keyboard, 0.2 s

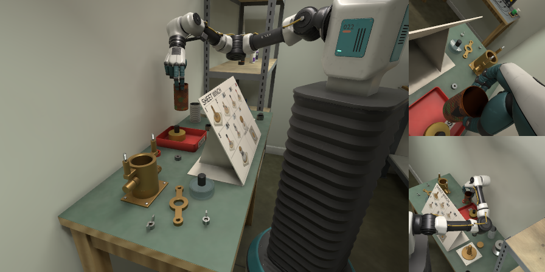R -90 179 868, 0 100 0, -1 0 -100, 47, tips 15 15 124, 24 78 125, 6 78 125, -10 43 56, -22 42 51. Base. Camera 434, 0 41 91, 100 -1 0

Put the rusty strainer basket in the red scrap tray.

> d18 f44 w2 q5 x15
